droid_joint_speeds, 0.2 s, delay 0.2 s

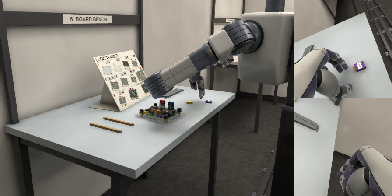R joints 73 80 -75 131 57 -67 56, 470 -310 164, 0 0 -100, 100 0 0, 0, tips 21 44 80, 17 48 125, 6 44 74, -10 40 66, -23 39 60. L joints 49 34 -71 119 50 -61 27, 414 -23 50, -11 -12 -99, -58 81 -3, 34, tips 15 -22 125, 24 -71 126, 6 -72 125, -10 -40 66, -22 -39 60. Torso joints 676. Base. Camera -503 1125 433, 74 -62 -27, -64 -77 0

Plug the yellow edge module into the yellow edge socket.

[0.00, 0.00, 0.00, 0.00, 0.00, 0.00, 0.00, 1.00, 0.000, 0.000, 0.000, 0.000, 0.000, 0.000, 0.000, 0.000, 0.000, 0.000, 0.000, 0.000, 0.000, 0.000, 0.000, 0.01, 0.16, 0.05, -0.05, 0.04, 0.08, -0.02, 0.64, 0.000, 0.000, 0.000, 0.000, 0.000, 0.000, 0.000, 0.000, 0.000, 0.000, 0.000, 0.000, 0.000, 0.000, 0.000, 0.001, 0.000, 0.000, 0.00]
